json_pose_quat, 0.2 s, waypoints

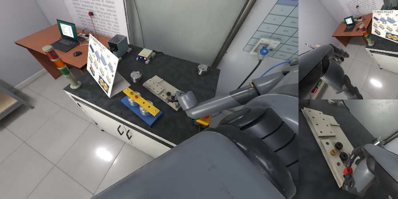R 394 -391 54, 2 -1 -100, 76 -65 2, 6, tips 17 30 107, 25 60 110, 6 45 64, -13 42 57. L 429 391 553, 0 0 -100, -100 0 0, 96, tips 17 13 122, 29 -106 123, 6 -107 125, -18 -107 121. Base. Head -28 54. Camera 114 -35 674, 51 -28 -81, -48 -88 0
{"right": {"position": [0.394, -0.391, 0.054], "rotation": [0.007, 0.909, 0.417, 0.008], "gripper": 0.006, "thumb": [0.017, 0.030, 0.107], "index": [0.025, 0.060, 0.110], "middle": [0.006, 0.045, 0.064], "ring": [-0.013, 0.042, 0.057]}, "left": {"position": [0.429, 0.391, 0.553], "rotation": [0.000, -0.707, 0.707, 0.000], "gripper": 0.096, "thumb": [0.017, 0.013, 0.122], "index": [0.029, -0.106, 0.123], "middle": [0.006, -0.107, 0.125], "ring": [-0.018, -0.107, 0.121]}, "base": [0.000, 0.000, 0.000], "head": [-0.495, 0.947]}

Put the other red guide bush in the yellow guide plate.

{"right": {"position": [0.430, -0.304, 0.091], "rotation": [0.011, 0.909, 0.417, 0.010], "gripper": 0.000, "thumb": [0.018, 0.039, 0.104], "index": [0.024, 0.050, 0.104], "middle": [0.006, 0.044, 0.064]}, "left": {"position": [0.429, 0.391, 0.552]}}
